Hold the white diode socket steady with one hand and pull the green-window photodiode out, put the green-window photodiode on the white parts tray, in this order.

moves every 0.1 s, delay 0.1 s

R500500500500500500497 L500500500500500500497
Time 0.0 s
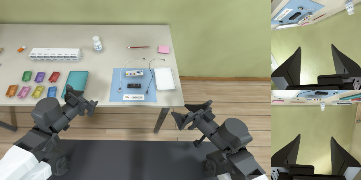C558 R545634307446515583416486448075 L452634322545528585416483551075

R498500502498500501500 L501501502498499500500
R495501504496500502491 L503502504496498500493
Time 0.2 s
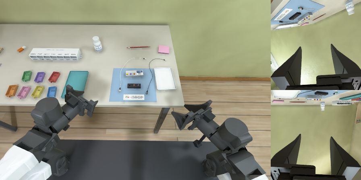C558 R545634307446515583416485448072 L452634322545528585416483551072

R490502510492500504500 L507504510492496501500
R484503516488500506491 L511507515487494501492
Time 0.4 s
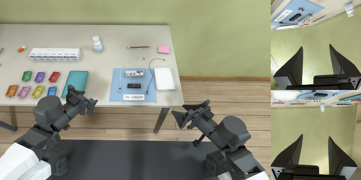C558 R543635309445519582416481448063 L453635323543532584415485550065

R479504521484500508500 L515510520483493501500
R476505523482500509491 L516512522481492501492
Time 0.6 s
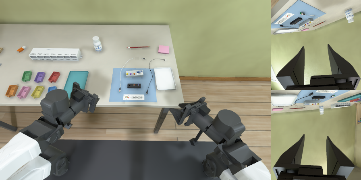C558 R539635312444523579418472450054 L455636327539541582413489547057

R475507523480500509500 L517514522480491502500
R474506523480499509490 L517514521480491502491
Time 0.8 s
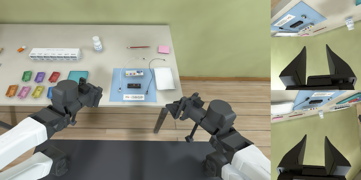C558 R535637317443530576420462455045 L459639331535551579410494544049

R474507523479499509500 L517514520479491503500
R474507523479499509491 L516514520479491502492
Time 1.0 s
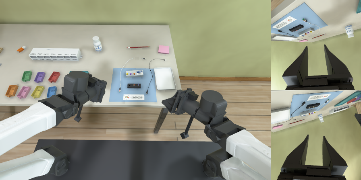C558 R530638321440537571422452460035 L462641335529561573408497539040

R474507522480499509500 L515514520479491502500
R473507523480499509500 L515515520479491502494
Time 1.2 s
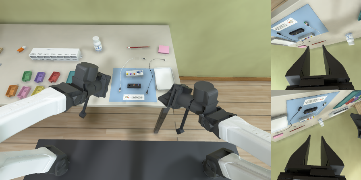C558 R526639325438542566425443466026 L465643339525570566406501534032

R473507522480499509500 L516515520479491503500
R474507522479500509500 L516515519479490503500
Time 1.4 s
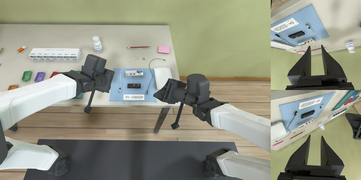C558 R521640330435546560429435473026 L468646343520579558404504529026

R474508521479500509500 L516515519479490502500
R475507520480499508500 L515516519479491502500
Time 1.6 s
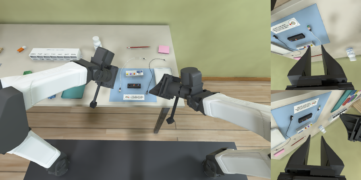C558 R517641333433549556432429480026 L470648346517585551403505523026

R479506516483499507500 L514518516479492502500
R484504511487499505500 L511521513480491502500
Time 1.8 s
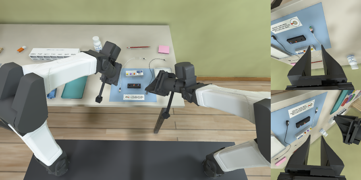C558 R512643338430552548437423490026 L474651351512592538402507516026

R490503506491500503500 L507522508483492502500
R495502502 L504520503489495501500
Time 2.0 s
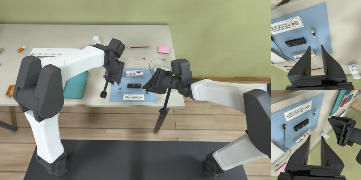C558 R510643339428553545438422494026 L476655353509596528401507510026

L501514500494498500500
L500507499497499500500
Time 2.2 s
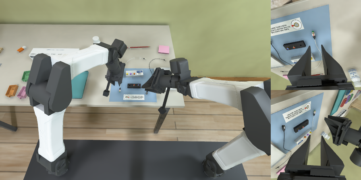C558 R510643339428554545438421495026 L476658353509597524401507508026

hold
hold
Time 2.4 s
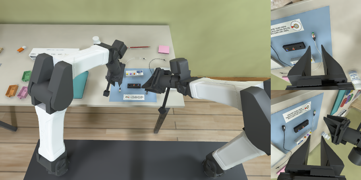C558 R510643339428554545438421495026 L476659353508597523401507508026

L501501499
L501505500499499500500
L502509502499498500500
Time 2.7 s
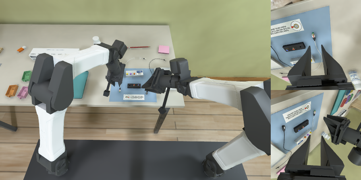C558 R510643339428554545438421495026 L476659353508597523401507508026

L504517505500496500500
L505523508501495501500
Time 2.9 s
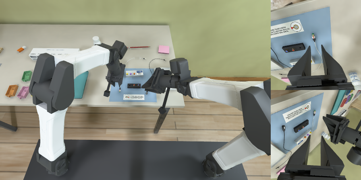C558 R510643339428554545438421495026 L476661353508597522400506507026

L504527508501495501500
L504527506500496501500
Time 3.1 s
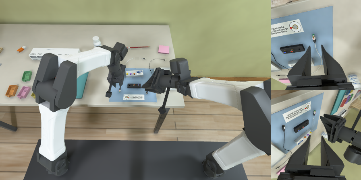C558 R510643339428554545438421495026 L477665355507597523400506504026

L503522504500497501500
L502517503
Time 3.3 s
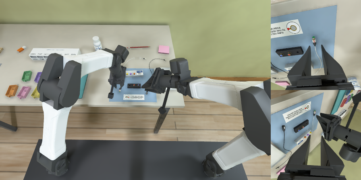C558 R510643339428554545438421495026 L478669355506597523400506502026

L501511503
L500507501
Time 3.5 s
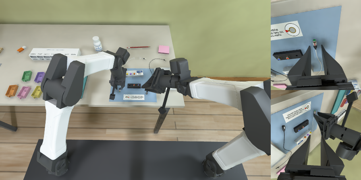C558 R510643339428554545438421495026 L478672356505597523400505501026

L500504501
hold
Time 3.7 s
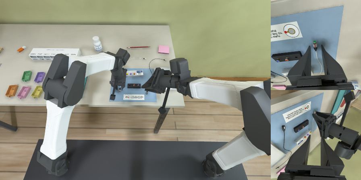C558 R510643339428554545438421495026 L478673356505597523400505501026

hold
hold
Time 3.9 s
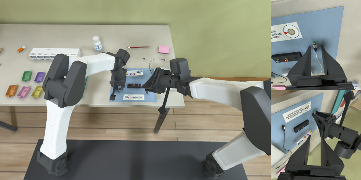C558 R510643339428554545438421495026 L478674356505597523400505501026

L500501501501499500495
hold
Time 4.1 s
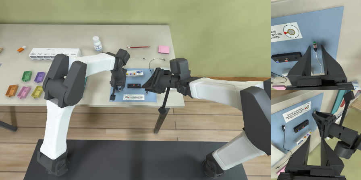C558 R510643339428554545438421495026 L478674356505597523400505501024

L500501500500500500495
hold
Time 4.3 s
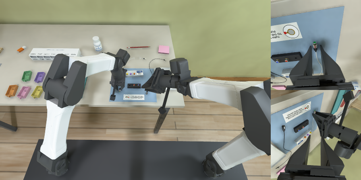C558 R510643339428554545438421495026 L478674356505597524400505500021

L500500500500500501495
hold
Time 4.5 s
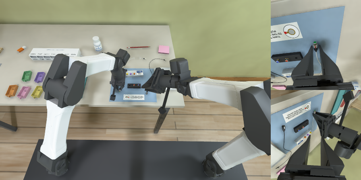C558 R510643339428554545438421495026 L478674356506597523400506501016

L499501500500500501497
hold
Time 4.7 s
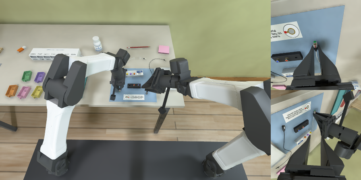C558 R510643339428554545438421495026 L478674356505597524400505501010

hold
hold
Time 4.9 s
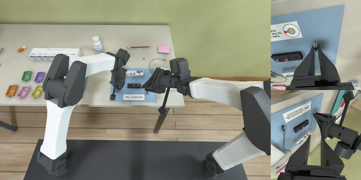C558 R510643339428554545438421495026 L478674357505597524400505501010

R498501499498499501500 L500500499500500500497
R495502499 L500497499499499498505
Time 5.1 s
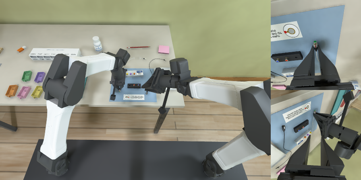C558 R510643339428554545438421495026 L478674357505597524400505501010

R490503499496499502500 L500495499498499494500
R484504499494499503500 L502493498497499488500
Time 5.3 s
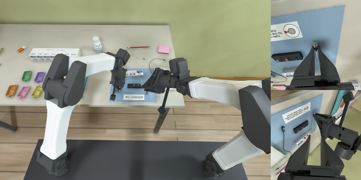C558 R508644339428554543439421496026 L478673356508597523400508500010

R480505501492499504500 L502491499496498482500
R478506501492500505500 L503491500495497479500
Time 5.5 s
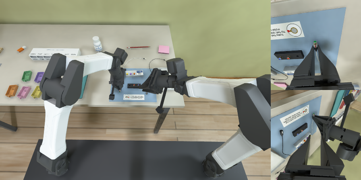C558 R505645339426554540441419500026 L478672356517596520402518498010

R477506501492500505500 L503491501495497478500
R476506501492499505500 L503490501495497478500
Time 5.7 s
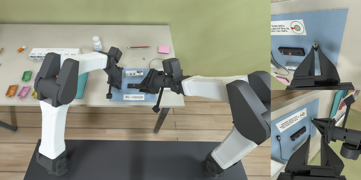C558 R501646339425554538443418504026 L479670356530594517405531495010

R476506502492499504500 L502490501495498478500
R477506501492499504500 L502490501495498478500
